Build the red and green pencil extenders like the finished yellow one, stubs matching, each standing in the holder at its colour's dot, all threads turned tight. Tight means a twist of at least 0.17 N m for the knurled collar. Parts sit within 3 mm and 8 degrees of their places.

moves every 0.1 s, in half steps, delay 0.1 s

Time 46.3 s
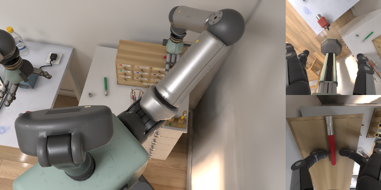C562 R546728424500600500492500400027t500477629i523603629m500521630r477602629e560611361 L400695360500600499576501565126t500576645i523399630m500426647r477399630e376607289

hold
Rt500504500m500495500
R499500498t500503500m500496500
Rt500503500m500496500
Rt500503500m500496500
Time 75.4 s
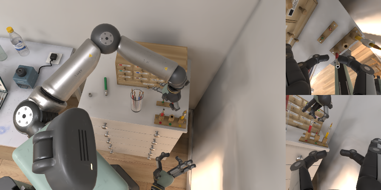C562 R546759311547492588575450456031t500475629i523599632m500524631r477601631e550735192 L543751373499600502555502416020t500520629i523397629m500482630r477397629e474645379

L536538550498468496500
L521536535499478498500
L511532517499488498500
L506526508
L499518503502498499500
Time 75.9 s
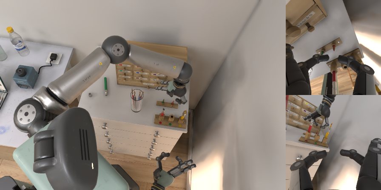C562 R546759311547492588575450456031t500475629i523599632m500524631r477601631e550735192 L552761383500600499572499431020t500520629i523397629m500482630r477397629e481658378

L497512499
L497506499
hold
hold
L497508499
L497518499
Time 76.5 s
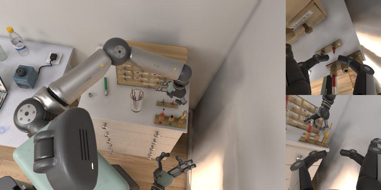C562 R546759311547492588575450456031t500475629i523599632m500524631r477601631e550735192 L552764383500600500572500431020t500520629i523397629m500482630r477397629e482660378

L497530499501500502500
L498538501e510538498
L497536499e507538501
L496524502
L496510502
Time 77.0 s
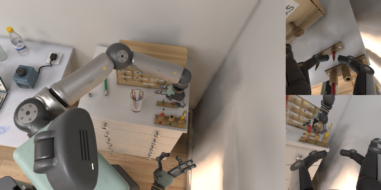C562 R546759311547492588575450456031t500475629i523599632m500524631r477601631e550735192 L552772383499600500572501431020t500520629i523397629m500482630r477397629e484667378

hold
L497498499
hold
Lt500498500m500501500
L498500501t500495500m500505500
hold
L497500499t500496500m500505500
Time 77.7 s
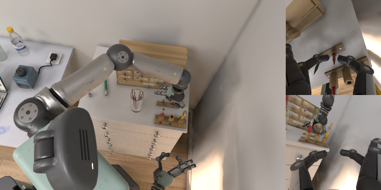C562 R546759311547492588575450456031t500475629i523599632m500524631r477601631e550735192 L552774383499600500572501431017t500518629i523397629m500483630r477397629e484668378

L497500499t500497500m500505500
Lt500497500m500505500
Lt500497500m500505500
Lt500496500m500505500
Lt500500499m500501499
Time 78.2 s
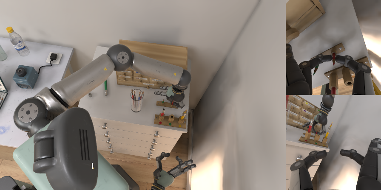C562 R546759311547492588575450456031t500475629i523599632m500524631r477601631e550735192 L552774383499600500572501431006t500514629i523397629m500490631r477397629e484669378

Lt500498498i500503503m500505497r500503503
Lt500496496i500506505m500508494r500506505
Lt500495497i500506505m500509494r500506505
Lt500494497i500506505m500509495r500506505
Li500506505r500506505
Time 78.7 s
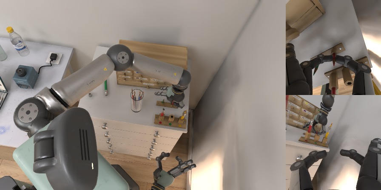C562 R546759311547492588575450456031t500475629i523599632m500524631r477601631e550735192 L552774383499600500572501431003t500513628i523402633m500492629r477402633e484669378

Li500507505r500507505
Li500507505r500507505
L496492500i500507504r500507504
L496486500i500507504r500507504
L497476499
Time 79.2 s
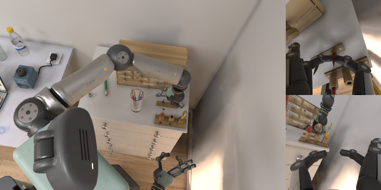C562 R546759311547492588575450456031t500475629i523599632m500524631r477601631e550735192 L552774383499600500572501431002t500512628i523411640m500492630r477411640e484668378

L495468498i500506503r500506503
L489454489500504500500
L479442476500508500500i500505502r500505502
L462440457500510500500
L449438446503512501500i500503501r500503501
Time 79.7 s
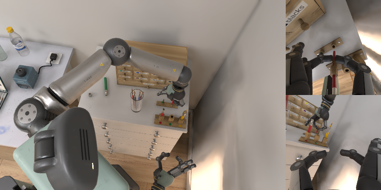C562 R546759311547492588575450456031t500475629i523599632m500524631r477601631e550734192 L550763381499600501570501429002t500512628i523419644m500492630r477419644e481660379

L449426446503516501500
L455414454501518502500
L464418461501522502500
L473434466502524504500
L480462474499522503500
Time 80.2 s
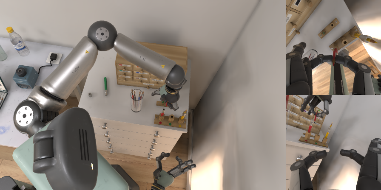C562 R546759311546492588575450456031t500475629i523599632m500524631r477601631e550734192 L538743368500600503558503419002t500512628i523422645m500492630r477422645e471644382

L485486480499518503500
L490500491
L495506498
L497504499
hold
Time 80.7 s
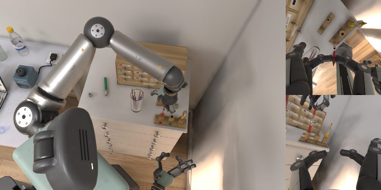C562 R546759311547492588575450456031t500475629i523599632m500524631r477601631e550734192 L535739364498600503547504412002t500512628i523422645m500492630r477422645e469640381

L497500499
hold
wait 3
L498500501
L501502502503502501500
L501504502
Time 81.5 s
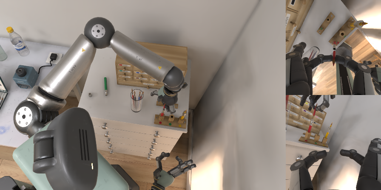C562 R546759311547492588575450456031t500475629i523599632m500524631r477601631e550734192 L536740363498600503547504412002t500512628i523422645m500492630r477422645e470640381

L500508500
L498508501
L496508502
L496508502
L497508499
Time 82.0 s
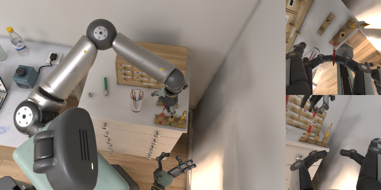C562 R546759311547492588575450456031t500475629i523599632m500524631r477601631e550734192 L536742364497600504547505412002t500512628i523422645m500492630r477422645e471641380

L497506499
hold
L496502500
L496502500
L496502500
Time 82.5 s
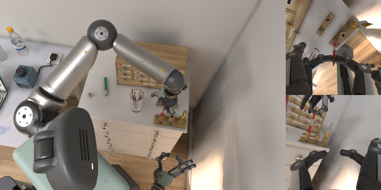C562 R546759311547492588575450456031t500475629i523599632m500524631r477601631e550734192 L536744364498600504547505412002t500512628i523422645m500492630r477422645e471642380

L495502498
hold
hold
L497504499
L498510501
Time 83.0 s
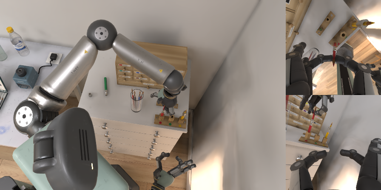C562 R546759311547492588575450456031t500475629i523599632m500524631r477601631e550734192 L536744363498600504547505412002t500512628i523422645m500492630r477422645e471643381

L496498502
hold
L497492499
hold
hold
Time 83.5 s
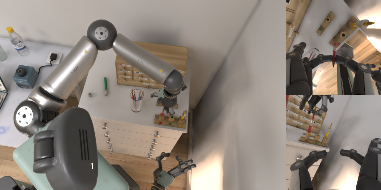C562 R546759311547492588575450456031t500475629i523599632m500524631r477601631e550735192 L536744364498600504547505412002t500512628i523422645m500492630r477422645e471643381

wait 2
L496496500
Lt500497499m500506497
L498496501496500502500t500499500i500499500m500504498r500499500
L499498503495500504500i500497499r500497499
L498500501i500496498r500496498
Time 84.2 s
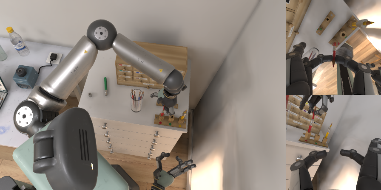C562 R546759311547492588575450456031t500475629i523599632m500524631r477601631e550734192 L536744363497600503547504412003t500513628i523422645m500492630r477422645e471643381

L497500499t500498499i500496498r500496498
hold
L496500500
L496502500
L496502500
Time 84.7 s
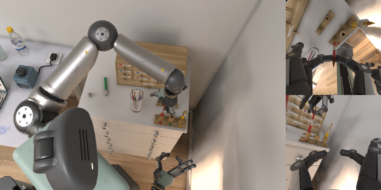C562 R546759311547492588575450456031t500475629i523599632m500524631r477601631e550734192 L536744364496600502547504412003t500513629i523417643m500492630r477417643e472643380

hold
L497502499
L497506499
L498508501
L498508501
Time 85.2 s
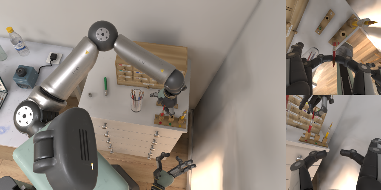C562 R546759311547492588575450456031t500475629i523599632m500524631r477601631e550735192 L535745363496600502547504412003t500513629i523417643m500492630r477417643e472644381

L498510501
L496510500
L496510500
L496510500
L498510501
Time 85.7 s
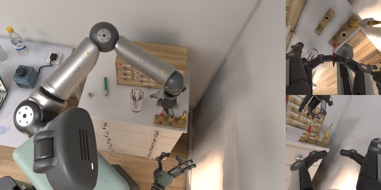C562 R546759311547492588575450456031t500475629i523599632m500524631r477601631e550734192 L535748363496600502547504412003t500513629i523417643m500492630r477417643e473646381

L498506501
L497504499
L497502499
L496502500
L496502502
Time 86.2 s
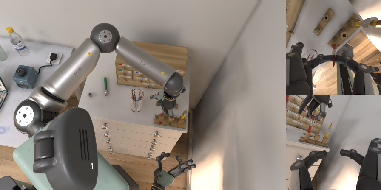C562 R546759311547492588575450456031t500475629i523599632m500524631r477601631e550734192 L536750363496600502547504412003t500513629i523417643m500492630r477417643e473647381

L498498501
L497498499
hold
hold
Li500501500r500501500
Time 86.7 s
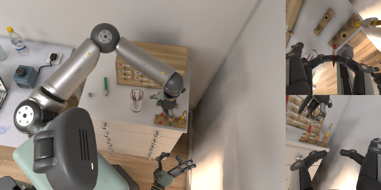C562 R546759311547492588575450456031t500475629i523599632m500524631r477601631e550735192 L536750363496600502547504412003t500513628i523417643m500492630r477417643e473647381

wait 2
Lt500499500i500499500m500502500r500499500
Lt500501500m500499500
hold
Lt500501500
Lt500501500m500499500
Lt500503500m500498500
Lt500507500i500496497m500492500r500496497
Lt500511500i500488493m500489500r500488493
Lt500511501i500487491m500488500r500487491
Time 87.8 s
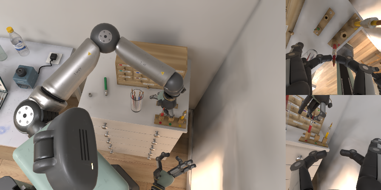C562 R546759311547492588575450456031t500475629i523599632m500524631r477601631e550735192 L536750363496600502547504412010t500516629i523416642m500489630r477416642e473647381

Lt500506501i500488491r500488492
Lt500502500i500491493r500491493
hold
Li500496497r500497497
hold
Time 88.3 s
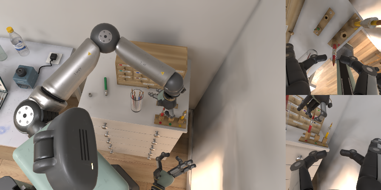C562 R546759311547492588575450456031t500475629i523599632m500524631r477601631e550734192 L536750363496600502547504412030t500525629i523399630m500477630r477399631e473647381

Lr500499499
hold
Lr500499499
L496496502
L496486502
L497472499
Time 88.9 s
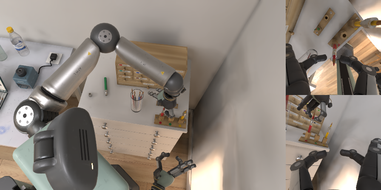C562 R546759311547492588575450456031t500475629i523599632m500524631r477601631e550734192 L535750364496600502547504412030t500525629i523398630m500477630r477398629e473647381

L496452502
L492432506502498499500
L480422526510486498500
L466420549518474497500e460442493
L454426565526468494500e450432489
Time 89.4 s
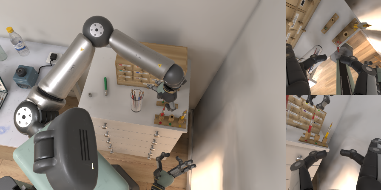C562 R546759311547492588575450456031t500475629i523599632m500524631r477601631e550734192 L533734368496600507553508416030t500525629i523398630m500477630r477398629e468639380

L449434574528464490500e449442491
L446442577529460488500e448452494
L447448579531460485500e451452486
L445450582532460482500e450458491
L444452582533460480500e452472499
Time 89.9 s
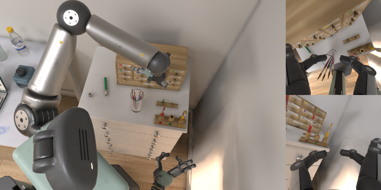C562 R546759311546492588575450456031t500475629i523599632m500524631r477601631e550735192 L520718389501594534580520444030t500525629i523398630m500477630r477398629e453623378

L443456585532460478500e450482506
L441460586530460474500e452474494
L442464583527458471500e449474493
L440466584526458465500e448488505
L439474582523458462500
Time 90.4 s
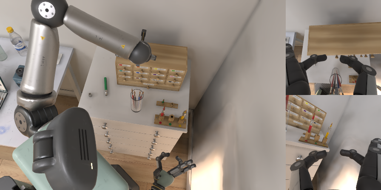C562 R546759311546492588575450456031t500475629i523599632m500524631r477601631e550734192 L505706413504581559598507484030t500525629i523398630m500477630r477398629e438615378

L439480582520458459500
L439486578515458454500
L438492574512458451500
L440500569508460451500
L444506563505460450500
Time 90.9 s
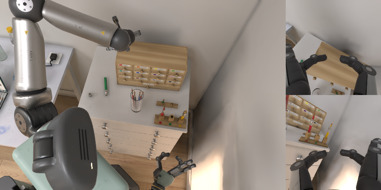C562 R546759311546492588575450456031t500475629i523599632m500524631r477601631e550734192 L489702435509568573591465522030t500525629i523398630m500477630r477398629e420619385

L445510560500460448500
L448512557497462447500e419570539
L446518553495462448500e418580537
L447522550493462447500e420590532
L450524547489462448500e423592524
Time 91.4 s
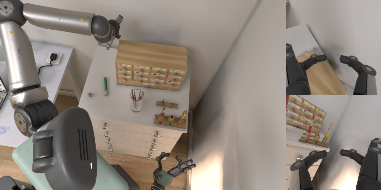C562 R546759311546492588575450456031t500475629i523599632m500524631r477601631e550734192 L475706451514564575550430551030t500525629i523398630m500477630r477398629e398635395

L451528543487462449500e429588512
L454532539485462448500e434584504
L455532538483462449500e441584499
L455534537482462451500e448576494
L456536534480462452500e457564490
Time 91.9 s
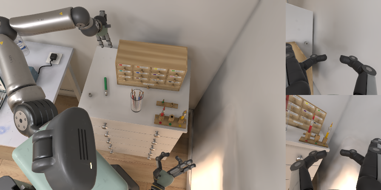C562 R546759311546492588575450456031t500475629i523599632m500524631r477601631e550735192 L463715463519567571491429570030t500525629i523398630m500477630r477398629e379659398

L458538533478460453500
L459540532478460453500
L463538531476460454500
L465540530475460456500
L467542529474460459500
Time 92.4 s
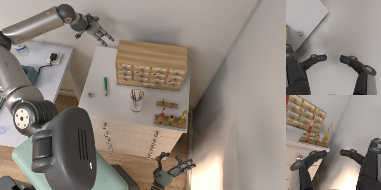C562 R546759311546492588575450456031t500475629i523599632m500524631r477601631e550735192 L452726473524573564438461568030t500525629i523398630m500477630r477398629e369672394

L468548527470458460500
L476548521469460468500
L488546514473464477500
L502546506472470486500
L514550496473476492500
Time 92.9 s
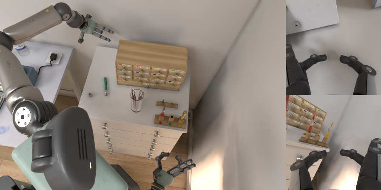C562 R546759311547492588575450456031t500475629i523599632m500524631r477601631e550735192 L446740479525582551410500544030t500525629i523398630m500477630r477398629e369674395

L524550490474482500500
L529550488474488505500
L535542485479492507500
L539536484484496509500
L537530484487500510500
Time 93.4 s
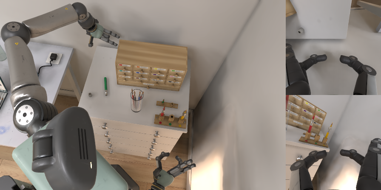C562 R546759311547492588575450456031t500475629i523599632m500524631r477601631e550735193 L453754476518592534405507530030t500525629i523398630m500477630r477398629e385670403

L536528487488502507500
L534524492492500506500
L533518497495500504500
L532514498496500502500
L528512499496500502500
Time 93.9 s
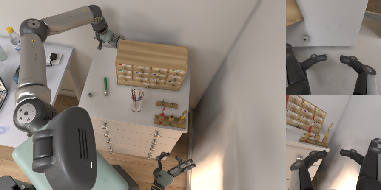C562 R546759311547492588575450456031t500475629i523599632m500524631r477601631e550735192 L463762474512596526405504530030t500525629i523398630m500477630r477398629e401670408

L524510501
L522508501
L516504502
L511502500
L506500500
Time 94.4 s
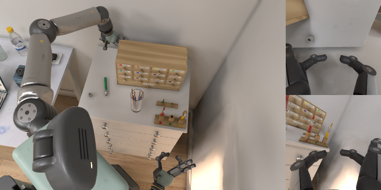C562 R546759311547492588575450456031t500475629i523599632m500524631r477601631e550735192 L469765475511596524405504530030t500525629i523398630m500477630r477398629e409671409

L504498500
L504498498
hold
hold
L499498498
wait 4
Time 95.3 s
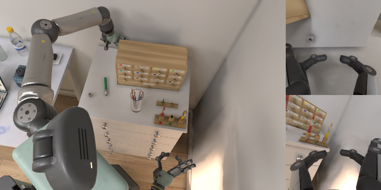C562 R546759311547492588575450456031t500475629i523599632m500524631r477601631e550735192 L470765476511596524405504530030t500525629i523398630m500477630r477398629e411672409

hold
L500496496
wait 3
Lt500501501m500499501r500501500
Lt500509509i500506504m500490509r500506505
Lt500526517i500516511m500473516r500515511
Lt500539516i500523514m500459515r500523515
Lt500541508i500522512m500464508r500523513
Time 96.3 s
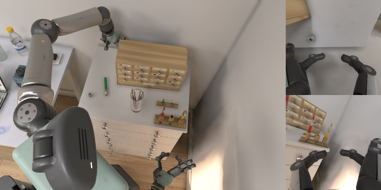C562 R546759311547492588575450456031t500475629i523599632m500524631r477601631e550735192 L470765475511596524405504530049t500533637i523404634m500466639r477403633e411672409

Li500515508
Lt500517498m500488499
hold
Lt500503499
L501500497
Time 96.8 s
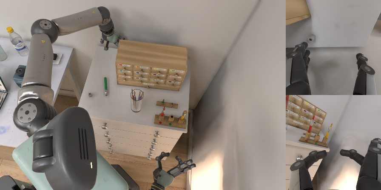C562 R546759311547492588575450456031t500475629i523599632m500524631r477601631e550735192 L470765475511596524405504530126t500575645i523426647m500427647r477425646e411672409

L504500494
L506502493
L508502492498498501500
L508504492
L508504492498500501500
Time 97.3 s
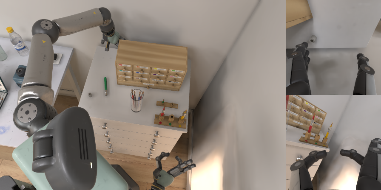C562 R546759311547492588575450456031t500475629i523599632m500524631r477601631e550735192 L471766474511597524404504529126t500575645i523426647m500426647r477426646e412672409

L506504493498500501500
L506504493
L505506491
L506506493499498503500
L506506493
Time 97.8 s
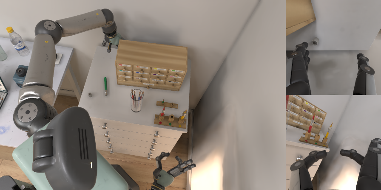C562 R546759311547492588575450456031t500475629i523599632m500524631r477601631e550735192 L473768473510597523404503529126t500576645i523426647m500426647r477426646e414673410

L506506493
L505506496
L501508497
L499510498
L498508496
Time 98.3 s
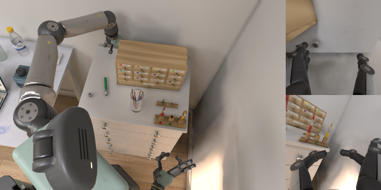C562 R546759311547492588575450456031t500475629i523599632m500524631r477601631e550735192 L475770472509597522404502528126t500576645i523426647m500426647r477426646e416674410

L501508497
L501508497
L499508498
L499508498
L499508498
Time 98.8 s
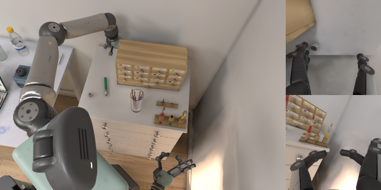C562 R546759311547492588575450456031t500475629i523599632m500524631r477601631e550735192 L475773472509597522404502528126t500576645i523426647m500426647r477426646e417675410

L499506498
L499504498
L499504498
L499504498
hold
